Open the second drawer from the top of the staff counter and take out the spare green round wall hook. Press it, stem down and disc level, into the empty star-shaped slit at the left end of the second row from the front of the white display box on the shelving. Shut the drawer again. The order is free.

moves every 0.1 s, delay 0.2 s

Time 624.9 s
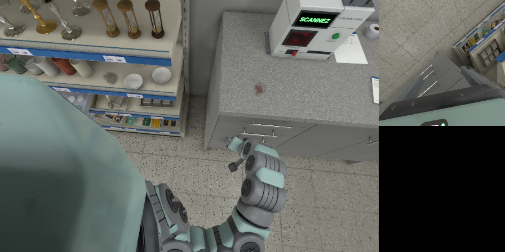C569 R548697301493595531416478550110e535636227 E596569

hold
E490498
E465491
E432483
E405477
E392474
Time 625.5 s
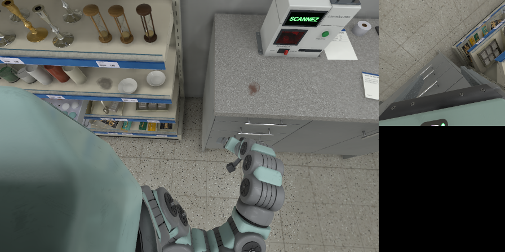C567 R540697306490595530410478539110e536636231 E589567

E399475
E424481
hold
hold
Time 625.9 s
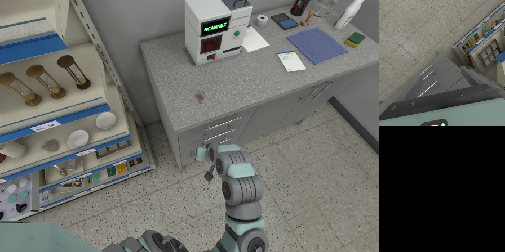C561 R508699315478595522402478497110e536638246 E564561

hold
hold
hold
hold
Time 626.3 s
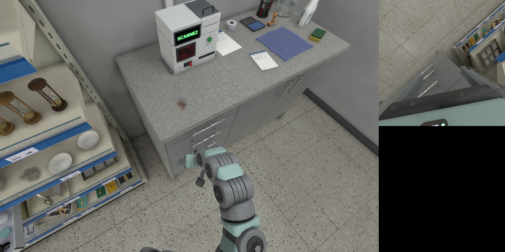C560 R502699315477595521403478491110e535638248 E560560

hold
B501499501
B504495505
B508489511
B513483517
B517477522
B522472527
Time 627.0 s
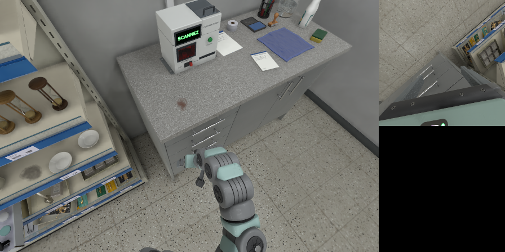C560 R502699315477595521403478491110e536638248 E560560

B526467533
B529463538
B533458542
B536455545
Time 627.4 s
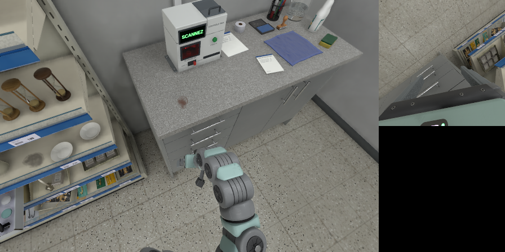C560 R502699315477595521403478491110e537638248 E560560

B539452548
B541450551
B542448553
B543446555
